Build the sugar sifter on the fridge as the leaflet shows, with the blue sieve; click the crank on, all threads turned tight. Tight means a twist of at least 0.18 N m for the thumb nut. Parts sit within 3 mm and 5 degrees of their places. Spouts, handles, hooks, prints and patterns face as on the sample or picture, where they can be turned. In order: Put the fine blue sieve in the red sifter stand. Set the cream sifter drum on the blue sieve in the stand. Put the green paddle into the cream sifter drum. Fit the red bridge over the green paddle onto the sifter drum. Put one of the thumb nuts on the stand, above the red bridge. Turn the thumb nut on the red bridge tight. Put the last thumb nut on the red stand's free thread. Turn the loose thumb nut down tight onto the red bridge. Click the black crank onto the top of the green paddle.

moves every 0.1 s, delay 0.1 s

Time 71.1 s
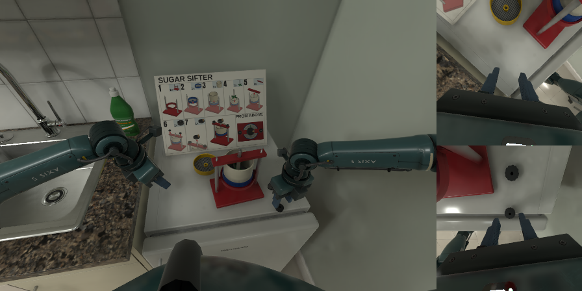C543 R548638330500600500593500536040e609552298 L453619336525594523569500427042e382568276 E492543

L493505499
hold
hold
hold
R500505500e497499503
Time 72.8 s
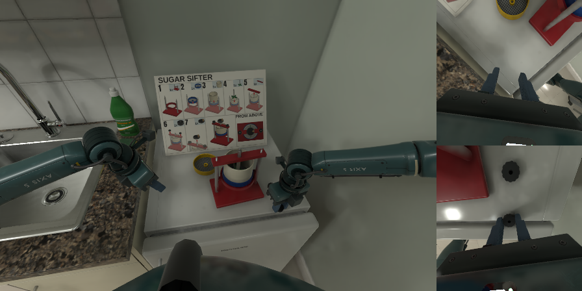C543 R548647330499600500594501535025e606555300 L451620336525594524569500428042e380568275 E492543

R500498500
R500493500500499500500
R500482500500497500500
R500473500500495500500
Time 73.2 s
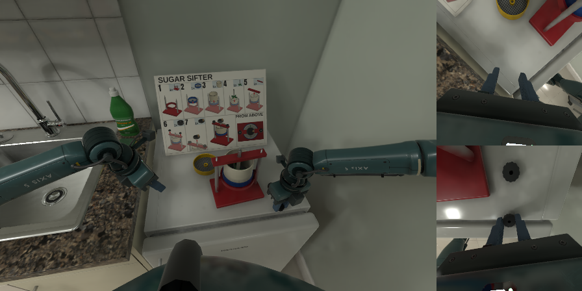C543 R548644330499600500593501537025e607553299 L451620336525594523569500428042e380568275 E492543

R500464500500491500500
R500459500500486499500
R500456500500484499500e507479495
R499456502500483500500
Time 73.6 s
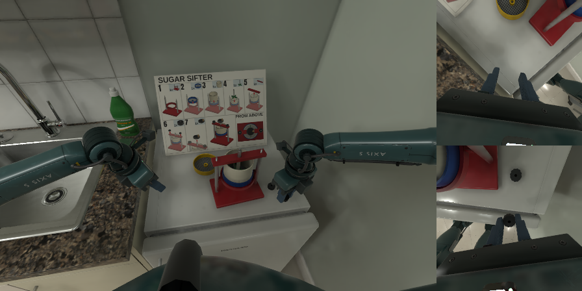C543 R548626330500600500584500554025e611546296 L451620336525594523569500428042e380568275 E492543

R495459507500482500500
R490463513500482500500
R485467521500483499500
R481470526500483499500
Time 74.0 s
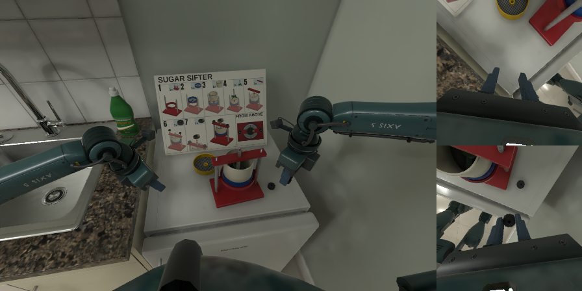C543 R544609336500600500567500574025e608539299 L451620336525594524569500428042e380568275 E492543

R479472528500483500500
R479473529500483500500
R480476527500484500500
R482480525501485500500e478490515
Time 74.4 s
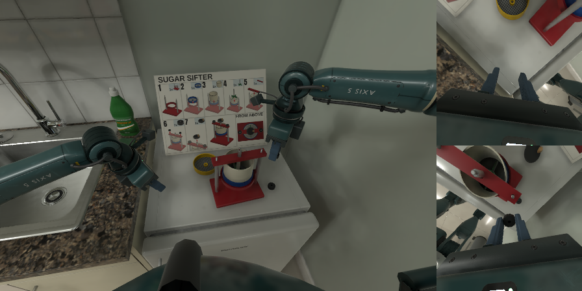C543 R535597348500600499546501589025e598535308 L451620336524594524569500428042e380568275 E492543

R487490518501489500500e484493510
R492499512500493500500e489499507
R496505506e494502504
R499507502
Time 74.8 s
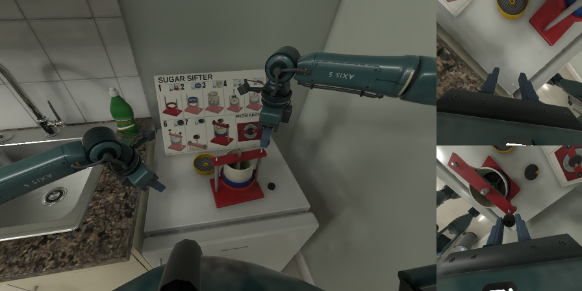C543 R531596354500600499535501594025e592534311 L451620336525594524569500428042e380568275 E492543

hold
hold
hold
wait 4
R500502500
